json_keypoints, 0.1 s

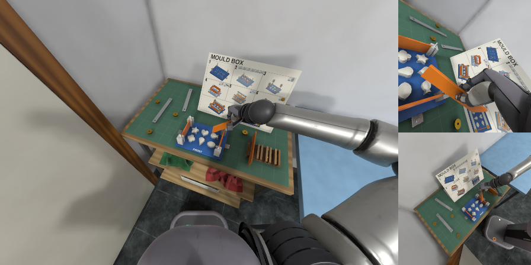R 493 -134 913, 9 4 -100, 96 25 9, 1, tips 12 31 105, 19 43 106, 5 46 105, -8 36 47. Base. Head 0 54. Camera 123 -2 1349, 58 0 -81, 0 -100 0
{"arm": {"points": [482.7, -139.8, 1032.0, 482.9, -137.1, 911.5, 503.1, -131.9, 913.5], "thumb": [11.8, 30.7, 104.7], "index": [19.2, 42.8, 105.7], "middle": [5.4, 45.7, 105.3], "ring": [-8.2, 36.1, 46.8]}, "base": [0.0, 0.0, 0.000], "head": [-0.001, 0.949]}

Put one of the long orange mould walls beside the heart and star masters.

{"arm": {"points": [502.4, -101.5, 1032.3, 503.6, -98.8, 912.0, 523.6, -98.5, 913.8], "thumb": [15.8, 41.7, 101.7], "index": [18.9, 41.6, 103.9], "middle": [5.1, 42.7, 104.0], "ring": [-8.2, 36.1, 46.7]}, "base": [-0.2, -0.1, 0.000]}
